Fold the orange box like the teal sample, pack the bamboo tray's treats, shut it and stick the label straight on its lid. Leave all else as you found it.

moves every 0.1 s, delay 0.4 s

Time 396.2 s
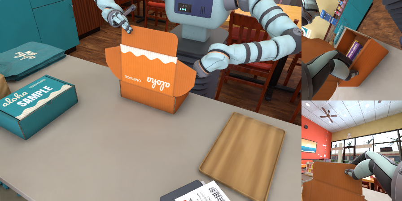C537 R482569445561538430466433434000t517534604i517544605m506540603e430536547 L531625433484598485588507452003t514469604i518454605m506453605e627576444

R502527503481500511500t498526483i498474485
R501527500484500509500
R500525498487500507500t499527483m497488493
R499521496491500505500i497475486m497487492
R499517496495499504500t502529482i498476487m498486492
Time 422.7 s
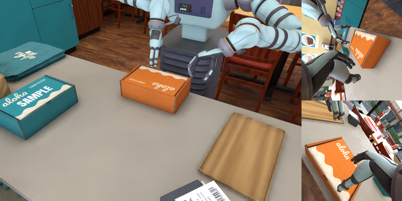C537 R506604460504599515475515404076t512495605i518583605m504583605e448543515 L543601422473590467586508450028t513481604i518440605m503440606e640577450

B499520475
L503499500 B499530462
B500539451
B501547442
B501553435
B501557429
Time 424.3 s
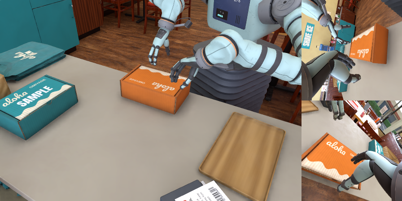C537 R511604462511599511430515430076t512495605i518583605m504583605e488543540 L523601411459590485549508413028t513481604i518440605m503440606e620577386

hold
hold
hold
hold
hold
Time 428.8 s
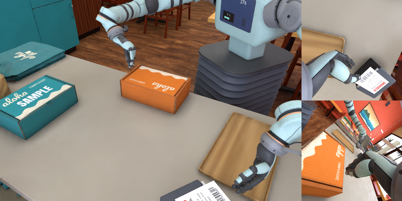C537 R481606451511597479564477426000t513534605i518542606m504541605e499570536 L554621329415531457472405486029t513481604i518440605m503440606e648576379

Rt501504499 L479502492
Rt501503499 L481500492499499500500
L487498495
L493497498
L497497499500500500500
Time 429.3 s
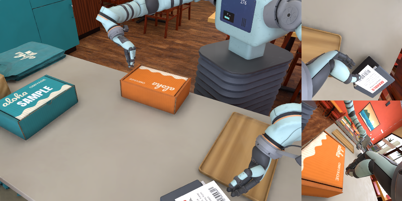C537 R481605451511597479564477426000t512534605i517542606m504541605e499570536 L549622327415531457472405486029t513481604i518440605m503440606e644578379

hold
Rt501504499
R501499501 Lt500497500i500503500m500504500
Lt500495500i500506500m500506500
Lt500495500m500506500
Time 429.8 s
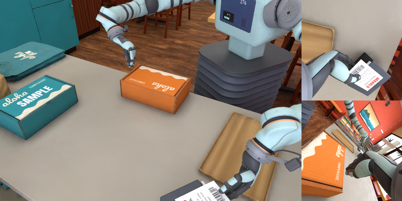C537 R481605451511597479564477426000t512534605i517542605m504541605e499570536 L544622324415531457472405486029t513481604i518440605m503440606e636581378

Lt500495500i500506500m500506500
Lt500496500i500506500m500506500
Lt500496500i500506500m500506500
Lt500496500i500506500m500506499
Rt500503498i500498499 Lt500496500i500506500m500506499
Lt500495500i500506500m500506500
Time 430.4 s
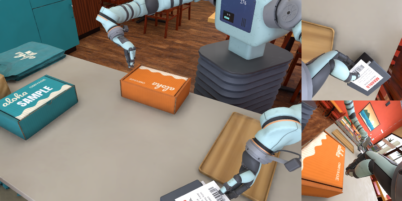C537 R481606450511597479564477426000t512534605i517542605m504541605e499570536 L544622324415531457472405486016t513476604i518447606m503447606e636581378

Lt500495500i500505499m500505500
Rt501505499 L501497502t500495500m500503500
L501489502
L501478501t500494498i500505499m500502499
Rt501505498 L501468502t501489495i499509497m501505497
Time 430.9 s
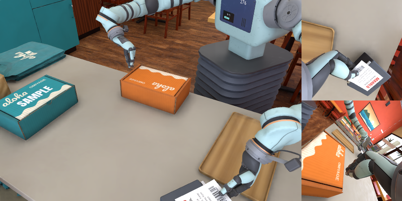C537 R481606450511597479564477426000t512533604i517540605m504541605e499570536 L544622324415531457472405486001t513470605i518455606m503456606e636581378

L501461503t501485493i498512495m501507496
L500456507
L498456515t501484494
Rt501504499 L493469531500496500500t503484494i502511496
Ri501500500 L489483547500493500500
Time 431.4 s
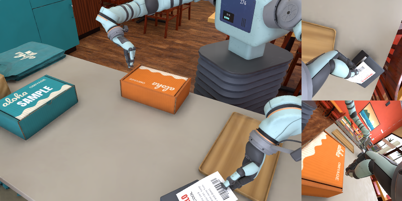C537 R481606450511597479564477426000t512533605i517540605m504541605e499570536 L544612324415531457472405486000t513467604i518458605m504458605e637576377

L488493554500493500500m500505498e493501499
L487498555500493500500
Ri500501500 L487500556500493501500
L487501557501493501500
L487501557501493500500
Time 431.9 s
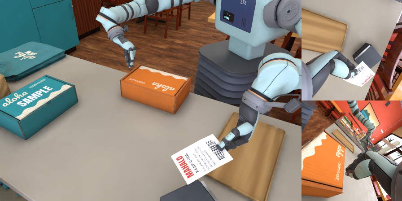C537 R481606450511597479564477426000t512533604i518540605m504541605e499570536 L540597339419531450473405485000t513467604i516459605m504459605e639566375

L487501556500494500500
L487500556500494500500e458516506
L487500556501493500500e453515509
Rt500504498 L487501555501493500500e450510512
L488501555500493500500e447506516
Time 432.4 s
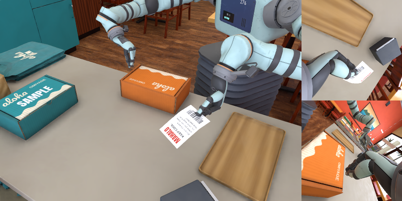C537 R481606450511597479564477426000t512533604i518540605m504541605e499570536 L532598372427530439477405481000t513467604i516459605m504459605e624571375

L488500556500493500500
L488500555501493500500
L488500555501492500500
L488500555501492500500
L488500555501493500500e449474535
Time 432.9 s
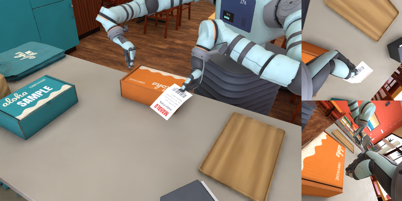C537 R481606450511597479564477426000t512533604i518540605m504541605e499570536 L525599399435530430479405478000t513467604i516459605m504459605e603575379

L488500554501493500500
L489500552501493500500
L490500550501494500500
L491500544501495500500
L492500538501495500500e481498538
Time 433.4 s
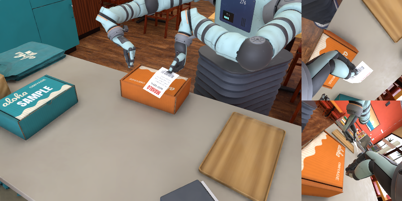C537 R481606451511597479564477426000t512533604i518540605m504541605e499570536 L518600429445530422482405476000t513467604i516459605m504459605e572565394

L495500531501496500500e487502531
L497499523501498500500
L498499512
hold
hold
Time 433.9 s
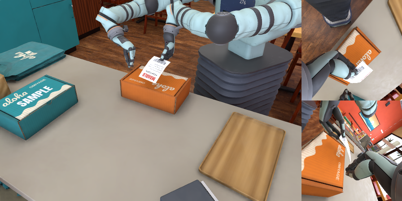C537 R481606451511597479564477426000t512533604i518540605m504541605e499570536 L511601454455530416485405474000t513467604i516459605m504459605e554557418

hold
hold
hold
L502498499
L503499498
